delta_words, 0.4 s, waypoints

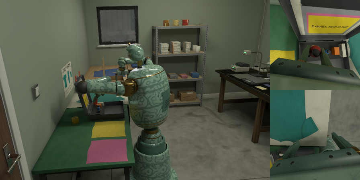R -149 594 2076, -4 99 13, 95 -1 32, 110. L -361 641 1665, -52 85 11, 16 -3 99, 34. Base. Camera 803, -1 32 95, 100 3 0

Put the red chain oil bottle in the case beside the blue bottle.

R near 1 ccw 1 L right 14 down 66 away 36 tipaway 0 close 5 B500500500
